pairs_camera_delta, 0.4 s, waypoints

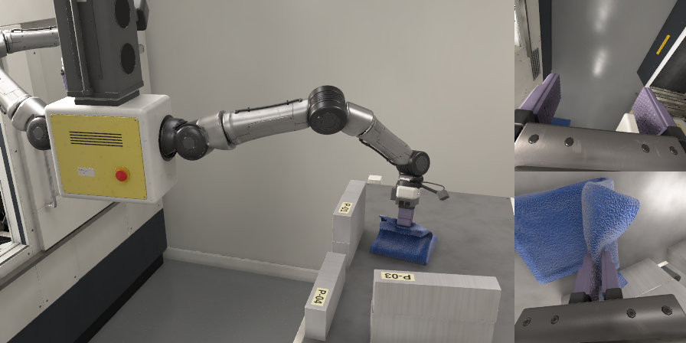R 432 145 1559, -10 99 9, -42 4 -91, 8. L -627 -307 1900, 3 93 37, 97 6 -24, 94. Camera 2082, -3 -93 -37

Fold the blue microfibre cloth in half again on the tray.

R: position x=+19 y=+10 z=+42 rotation rx=-0.2 ry=+0.0 rz=+0.1 grip=-3 | L: position x=+0 y=+0 z=+0 rotation rx=+0.0 ry=-0.5 rz=-0.2
